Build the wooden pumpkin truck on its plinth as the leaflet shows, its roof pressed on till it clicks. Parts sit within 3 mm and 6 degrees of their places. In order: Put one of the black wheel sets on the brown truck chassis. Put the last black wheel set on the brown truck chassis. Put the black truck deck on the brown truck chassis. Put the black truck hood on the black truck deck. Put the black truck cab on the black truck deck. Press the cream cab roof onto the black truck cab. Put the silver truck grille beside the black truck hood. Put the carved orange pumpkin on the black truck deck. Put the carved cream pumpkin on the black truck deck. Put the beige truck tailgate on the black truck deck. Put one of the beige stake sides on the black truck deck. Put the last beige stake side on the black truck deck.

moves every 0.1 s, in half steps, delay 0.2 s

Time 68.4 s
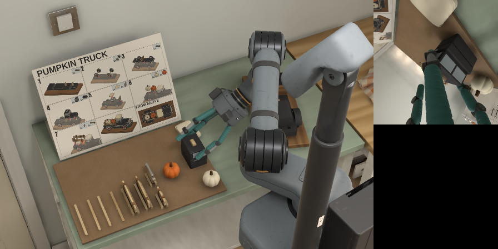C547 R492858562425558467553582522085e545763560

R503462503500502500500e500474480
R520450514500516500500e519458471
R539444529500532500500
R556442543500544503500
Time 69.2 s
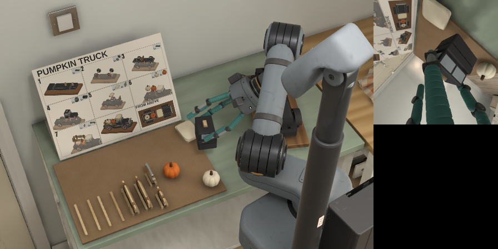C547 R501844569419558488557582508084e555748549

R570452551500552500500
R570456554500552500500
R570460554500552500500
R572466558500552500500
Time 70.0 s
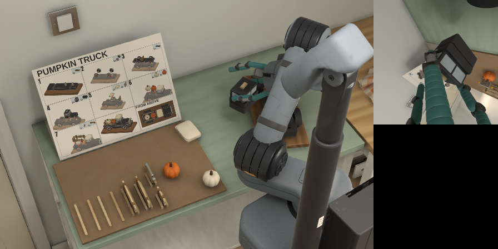C547 R532825593434558549546582465084e563731530

R567500543503550500500
R564508534501548499500
R563512530500546500500
R560516527500544500500
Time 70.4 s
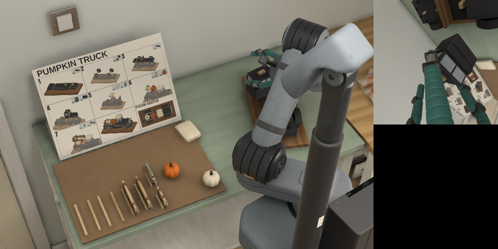C547 R548823606460557572527582450084e561730526

R554520525501540499500
R537530516500528497500
R518538507499516499500
R506526503
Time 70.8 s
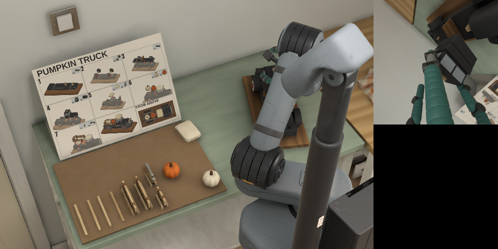C547 R561826612485557581510582444084e559732527

hold
hold
hold
hold
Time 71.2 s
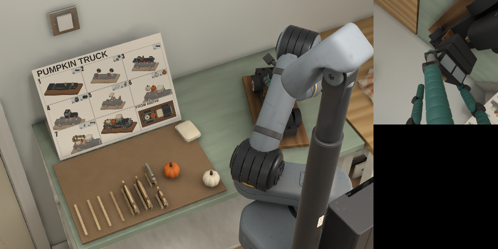C547 R564831613491557581506582443084e558736529

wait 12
R500500500
R499504499
R499508499
R500510497499500499500
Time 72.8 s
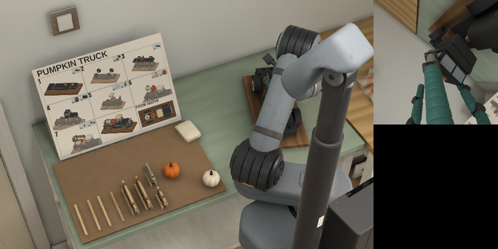C547 R564831613491557581506582443084e558736529

R501510499
R500510500
R500510500
R499510499
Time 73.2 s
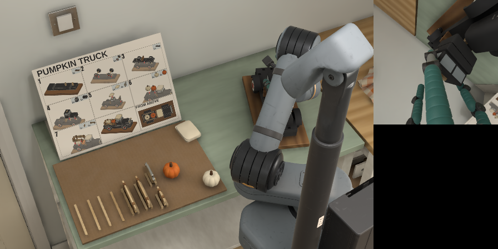C547 R564834613491558581507581442084e558737529

R500510500
R500510500
R500510500499500501500
R500510500
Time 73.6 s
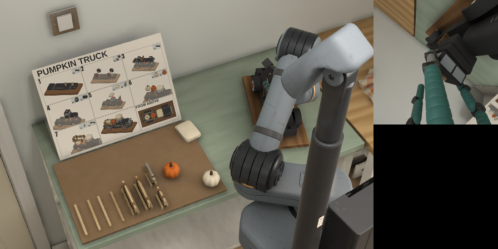C547 R564836613491558581507582442084e559739531

R500510500
R500510497
R500510497
R500510500
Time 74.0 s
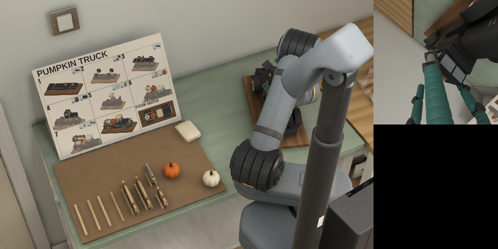C547 R564838613491558581506581442084e560741532

R500510500
R500512500
R500512500
R500510500
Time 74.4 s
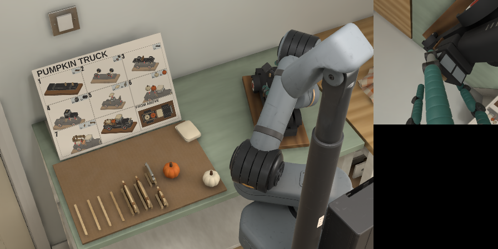C547 R564841613491558581506581442084e560743533

R500508500
R501510499
R501510499
R500506500
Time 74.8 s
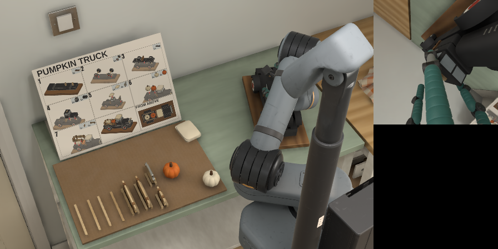C547 R564843613491558581507581442084e561745534

hold
R499504499
hold
hold
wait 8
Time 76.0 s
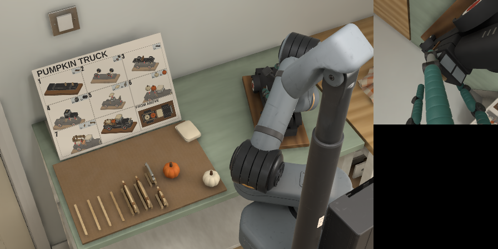C547 R564844613491558581506581442084e561746534

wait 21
R499500499500500500514
R499496499
hold
R501494499
R501482490
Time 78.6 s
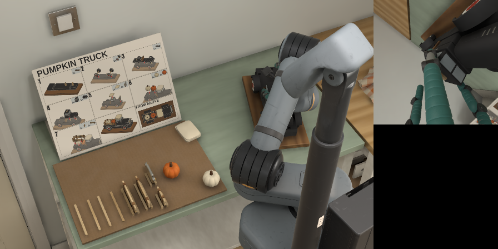C547 R564844613491558581506582442092e561746534

R503466483
R500454477
R491448478500498500500
R460450489500492500500
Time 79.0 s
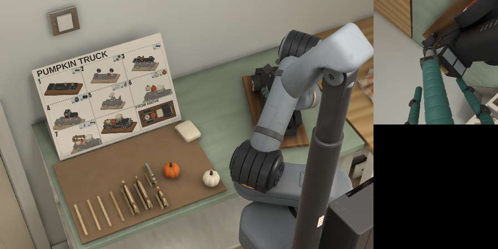C547 R564840611491558581506581442098e561742531

R427456504500486500500
R398472507500484500500
R388492500500482500500
R387510493500482500500
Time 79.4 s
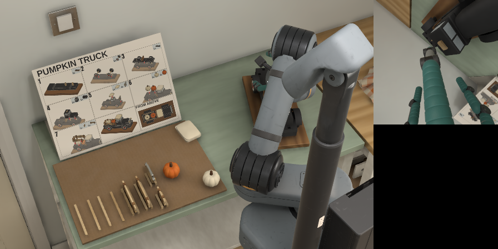C547 R553828609486558580510582443098e555733525

R389522488501482501500
R394536483503482500500
R399544478501482499500
R405550472500482500500e462542505
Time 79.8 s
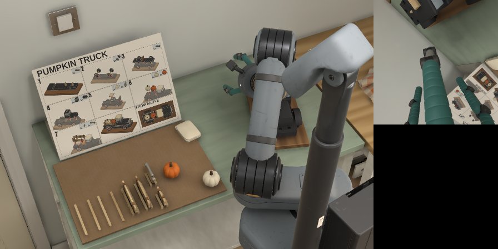C547 R529831607475558578517582445098e544734525

R412554468500484500500
R417554465500486500500
R420550467500486500500
R422546469500484500500
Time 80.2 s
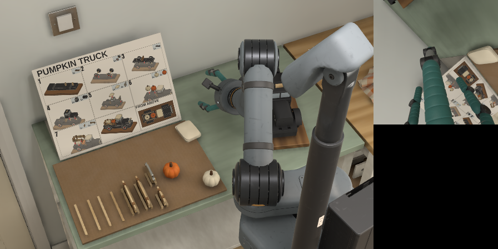C547 R509842600466558574524582448098e535742527

R429544470500486500500
R450542477500490500500
R473540488
R490526496
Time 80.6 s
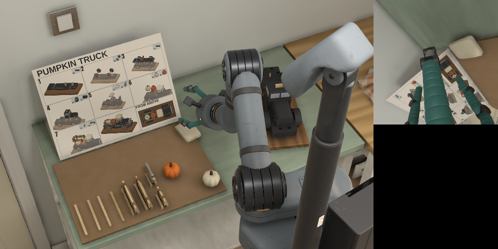C547 R493852594458557571530582451098e526751528

hold
R501500499500498500500
hold
hold
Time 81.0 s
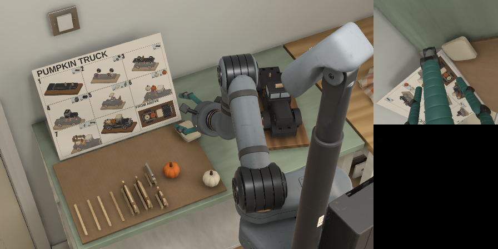C547 R491857593458557570530582451098e524756529

R500518497499500501482
R500534494
R500542494
R499540496
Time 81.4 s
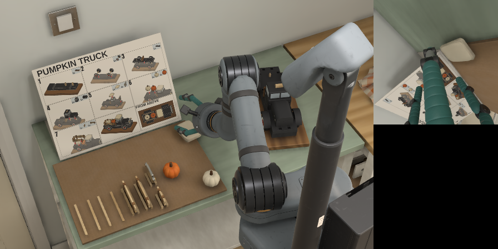C547 R491859592457558569530582451094e524757530

R500538497
R500534500
R500520500
R500506500
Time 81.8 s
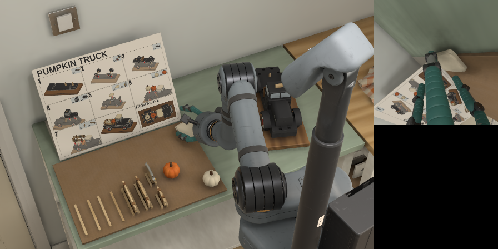C547 R491868592457557569530582451080e524765532

hold
hold
R500504500499500499473
R499506499
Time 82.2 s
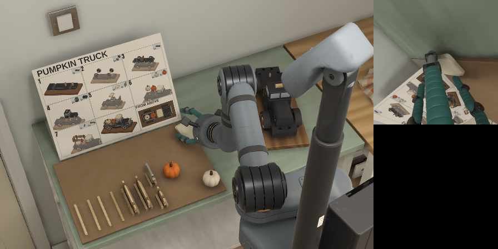C547 R491869592457557570530582451080e524768533

hold
hold
hold
R500496500
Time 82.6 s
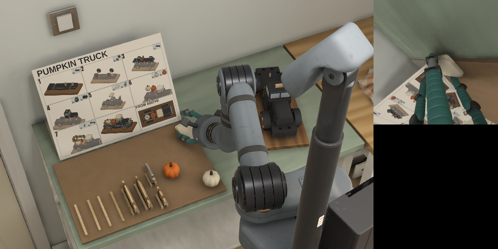C547 R491870591457558569531581451069e524768533

R500482500
R501464501
R509446503500496500500
R517430505500492500500
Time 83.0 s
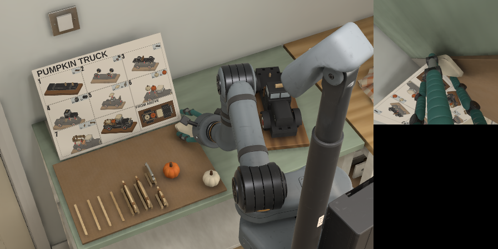C547 R491868591457558569531581451068e524767533

R530418509500486500500
R544414512499480501500
R560422516500472503500
R575432520501464501500
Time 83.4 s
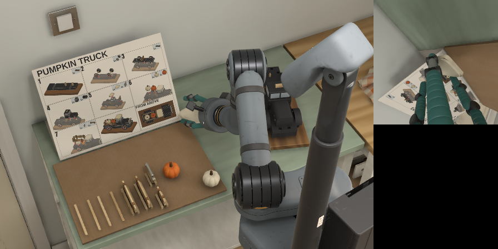C547 R495852593453558566534581453068e529753531

R585444521500460500500
R591452521499458501500
R591456521499456501500
R592458520500456500500
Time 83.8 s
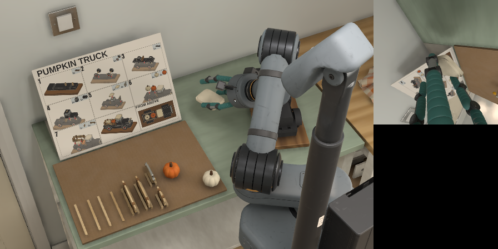C547 R511837597438558552545581463068e548741534

R594456518500458500500
R592456520500460503500
R592464520499460501500
R595478520499458501500
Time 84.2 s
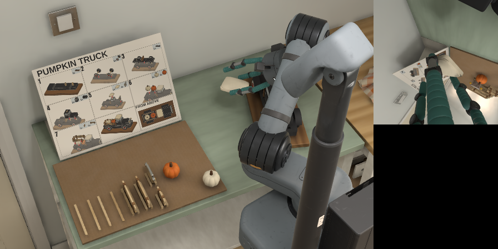C547 R531827601425558531554581478068e566739544

R592496520499460501500
R589510520500462503500
R584520520501464501500
R574528519501470501500
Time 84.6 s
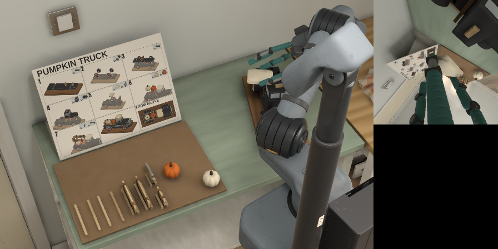C547 R550824606419558506558581495068e582746557

R545534511501482501500
R520536503
R503524500501500499500
hold
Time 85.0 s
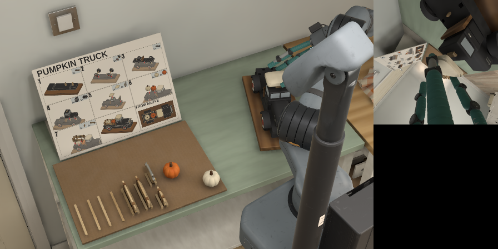C547 R563830609418557491557582506068e597760569

hold
hold
hold
hold
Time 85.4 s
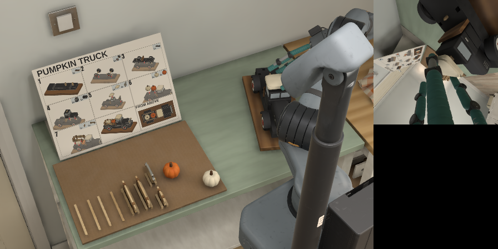C547 R563832609419558491557582506068e597762570

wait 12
R501502501
R503506503
R506508503
R506510503
R503510503
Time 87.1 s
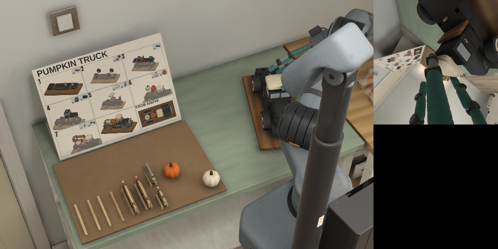C547 R564833609419558491557582506068e598762570

R501510501
R500510500
R500510500
R500510500
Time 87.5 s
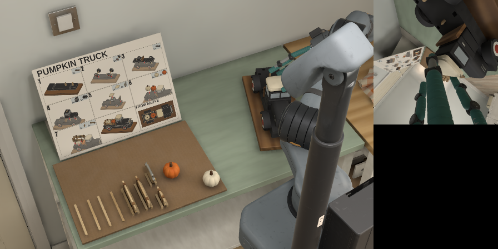C547 R564835609419558491557582506068e598764571

R500508500
R500506500
hold
hold
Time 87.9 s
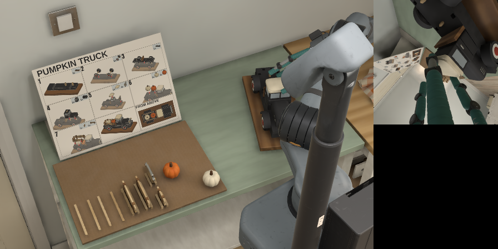C547 R564837609419557491557582506068e599765571

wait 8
R500508500
R500512500
R500518500
R500522500
R500526500499498499500
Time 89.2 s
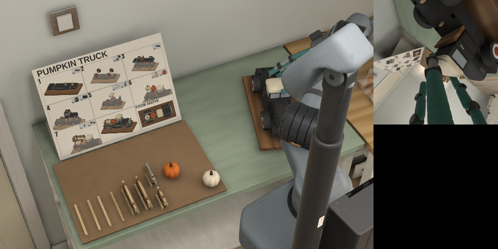C547 R564837609418557492556582506068e599766571

R500524500
R500522500
R500516500
R500512500
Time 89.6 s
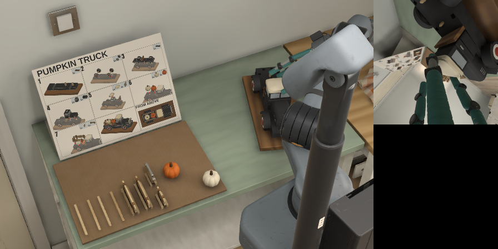C547 R564837609417555492555583506068e600768572

R500506500
R500502500
hold
hold
